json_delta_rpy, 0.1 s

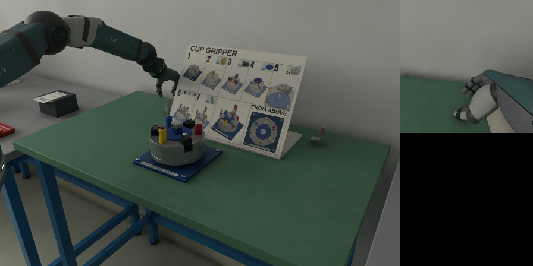R 606 591 76, -12 40 -91, 96 27 -1, 37, tips 15 21 124, 24 73 125, 6 73 125. Base. Camera 432 -649 505, 21 88 -43, 97 -25 -3

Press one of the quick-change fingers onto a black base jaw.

{"arm": {"position": {"x": -0.3, "y": -1.3, "z": -12.0}, "rotation": {"roll": 0.4, "pitch": 0.0, "yaw": -0.5}, "grip": 0.36, "thumb": {"thumb_x": 0.0, "thumb_y": 2.7, "thumb_z": 0.0}, "middle": {"middle_x": 0.0, "middle_y": -2.1, "middle_z": 0.0}}}
